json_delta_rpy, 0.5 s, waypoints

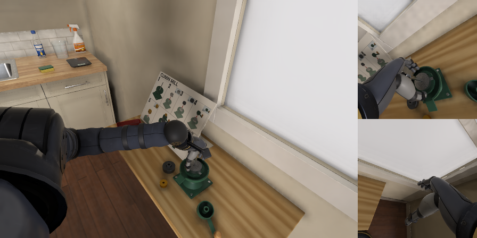R 546 17 549, 0 0 -100, 100 0 0, 96, tips 15 -12 123, 21 106 124, 4 106 125, -13 107 122, -28 104 102. L 441 430 118, 0 -1 -100, -89 -46 1, 68, tips 15 -5 124, 24 -89 125, 6 -89 125, -10 -41 65, -21 -39 59. Camera 195 12 661, 30 75 -59, 94 -34 5

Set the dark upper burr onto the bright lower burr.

{"left": {"position": {"x": -6.8, "y": 8.8, "z": 67.1}, "rotation": {"roll": 0.2, "pitch": 0.2, "yaw": 0.5}, "thumb": {"thumb_x": 0.0, "thumb_y": 0.0, "thumb_z": 1.0}, "index": {"index_x": 0.0, "index_y": 0.6, "index_z": -0.1}, "middle": {"middle_x": 0.0, "middle_y": -0.1, "middle_z": 0.1}, "ring": {"ring_x": 0.0, "ring_y": 0.1, "ring_z": 1.0}, "little": {"little_x": 0.3, "little_y": 0.0, "little_z": 0.2}}}
